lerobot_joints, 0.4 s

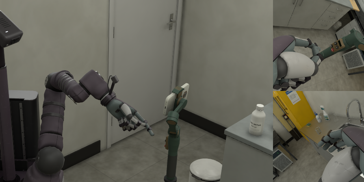R joints -43 -23 0 101 -10 50 68, 401 -62 1467, 9 87 -49, 99 -13 -6, 114, tips 15 -24 137, 21 109 141, 4 109 141, -13 110 136, -28 111 118. L joints 17 -60 1 132 -55 61 143, 214 527 1334, 85 30 -43, 48 -76 43, 0, tips 35 -89 106, 30 -118 140, 5 -32 67, -9 -29 61, -21 -30 56. Torso joints 526. Camera 1631 471 2157, -91 4 -42, 2 100 4
{"right_j1.pos": -42.8, "right_j2.pos": -23.2, "right_j3.pos": 0.0, "right_j4.pos": 101.4, "right_j5.pos": -10.2, "right_j6.pos": 50.5, "right_j7.pos": 68.1, "right_grip.pos": 100, "right_thumb_x.pos": 15.1, "right_thumb_y.pos": -24.4, "right_thumb_z.pos": 137.4, "right_index_x.pos": 21.1, "right_index_y.pos": 109.2, "right_index_z.pos": 140.6, "right_middle_x.pos": 3.9, "right_middle_y.pos": 109.5, "right_middle_z.pos": 140.5, "right_ring_x.pos": -12.6, "right_ring_y.pos": 110.0, "right_ring_z.pos": 135.9, "right_little_x.pos": -28.1, "right_little_y.pos": 111.1, "right_little_z.pos": 118.2, "left_j1.pos": 16.5, "left_j2.pos": -59.7, "left_j3.pos": 0.6, "left_j4.pos": 132.4, "left_j5.pos": -55.0, "left_j6.pos": 60.7, "left_j7.pos": 142.6, "left_grip.pos": 0, "left_thumb_x.pos": 34.9, "left_thumb_y.pos": -88.9, "left_thumb_z.pos": 105.9, "left_index_x.pos": 29.7, "left_index_y.pos": -117.8, "left_index_z.pos": 140.4, "left_middle_x.pos": 5.2, "left_middle_y.pos": -31.5, "left_middle_z.pos": 67.3, "left_ring_x.pos": -9.0, "left_ring_y.pos": -29.2, "left_ring_z.pos": 61.4, "left_little_x.pos": -21.3, "left_little_y.pos": -30.0, "left_little_z.pos": 56.1, "t1.pos": 526.4}

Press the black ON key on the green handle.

{"right_j1.pos": -42.8, "right_j2.pos": -23.2, "right_j3.pos": 0.0, "right_j4.pos": 101.3, "right_j5.pos": -10.2, "right_j6.pos": 50.5, "right_j7.pos": 68.1, "right_grip.pos": 100, "right_thumb_x.pos": 15.1, "right_thumb_y.pos": -24.4, "right_thumb_z.pos": 137.4, "right_index_x.pos": 21.1, "right_index_y.pos": 109.2, "right_index_z.pos": 140.6, "right_middle_x.pos": 3.9, "right_middle_y.pos": 109.5, "right_middle_z.pos": 140.5, "right_ring_x.pos": -12.6, "right_ring_y.pos": 110.0, "right_ring_z.pos": 135.9, "right_little_x.pos": -28.1, "right_little_y.pos": 111.1, "right_little_z.pos": 118.2, "left_j1.pos": 17.3, "left_j2.pos": -56.6, "left_j3.pos": -2.1, "left_j4.pos": 131.8, "left_j5.pos": -56.5, "left_j6.pos": 57.8, "left_j7.pos": 144.7, "left_grip.pos": 0, "left_thumb_x.pos": 34.8, "left_thumb_y.pos": -89.1, "left_thumb_z.pos": 105.5, "left_index_x.pos": 29.7, "left_index_y.pos": -117.8, "left_index_z.pos": 140.5, "left_middle_x.pos": 5.1, "left_middle_y.pos": -31.5, "left_middle_z.pos": 67.2, "left_ring_x.pos": -9.1, "left_ring_y.pos": -29.3, "left_ring_z.pos": 61.5, "left_little_x.pos": -21.3, "left_little_y.pos": -30.0, "left_little_z.pos": 56.1, "t1.pos": 526.4}
